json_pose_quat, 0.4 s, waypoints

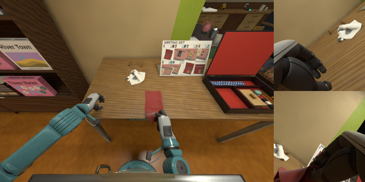R 368 -111 915, 78 4 -63, 63 -2 78, 0, tips 15 35 125, 22 50 126, 4 50 126. L 437 204 917, 35 -9 -93, -94 1 -35, 18, tips 15 -30 124, 21 -64 125, 4 -63 125. Base. Head 0 49. Camera 146 0 1362, 66 0 -75, 0 -100 0
{"right": {"position": [0.368, -0.111, 0.915], "rotation": [0.290, 0.637, 0.638, 0.320], "gripper": 0.000, "thumb": [0.015, 0.035, 0.125], "index": [0.022, 0.050, 0.126], "middle": [0.004, 0.050, 0.126]}, "left": {"position": [0.437, 0.204, 0.917], "rotation": [0.094, -0.687, 0.703, -0.157], "gripper": 0.018, "thumb": [0.015, -0.030, 0.124], "index": [0.021, -0.064, 0.125], "middle": [0.004, -0.063, 0.125]}, "base": [0.000, 0.000, 0.000], "head": [0.001, 0.849]}

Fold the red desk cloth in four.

{"right": {"position": [0.401, -0.112, 0.932], "rotation": [0.243, 0.672, 0.651, 0.257], "thumb": [0.016, 0.051, 0.120], "index": [0.020, 0.040, 0.122], "middle": [0.005, 0.046, 0.124]}, "left": {"rotation": [0.093, -0.687, 0.703, -0.157], "gripper": 0.019}, "base": [0.000, -0.001, 0.000]}
